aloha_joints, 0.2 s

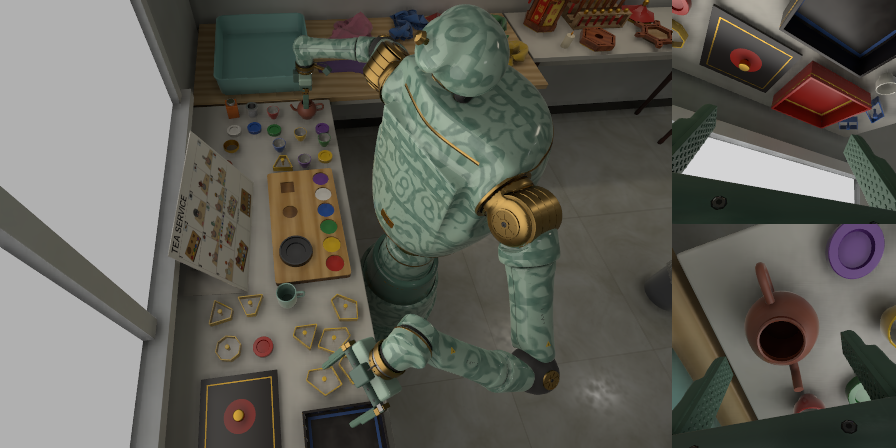R joints -49 45 54 80 94 -93 6, 69 -694 96, 1 0 -100, 40 92 0, 94. L joints 14 49 -9 129 66 -101 66, 466 331 270, 64 0 -77, -1 100 0, 110. Torso joints 412. Base. Camera 559 407 1095, -28 -45 -85, -89 46 4
[0.248, 0.863, -0.158, 2.248, 1.159, -1.763, 1.146, 1.00, -0.861, 0.777, 0.939, 1.389, 1.640, -1.618, 0.109, 0.85, 0.412, 0.000, 0.000, 0.000]

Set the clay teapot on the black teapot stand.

[0.248, 0.862, -0.159, 2.248, 1.159, -1.764, 1.147, 1.00, -0.864, 0.767, 0.943, 1.382, 1.633, -1.613, 0.093, 0.85, 0.412, 0.000, 0.000, 0.000]
